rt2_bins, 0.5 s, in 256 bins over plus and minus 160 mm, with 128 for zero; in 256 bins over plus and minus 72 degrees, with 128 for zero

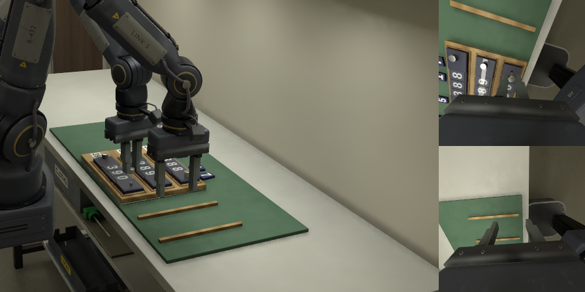R 350 -338 140, 0 0 -100, -100 -1 0, 60. L 353 -95 86, 0 0 -100, -98 -18 0, 15. Base. Camera -213 -1474 726, 46 81 -36, 88 -48 6

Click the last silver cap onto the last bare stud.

0 128 128 128 128 128 128 116 128 128 109 128 129 128 255 128 128 128
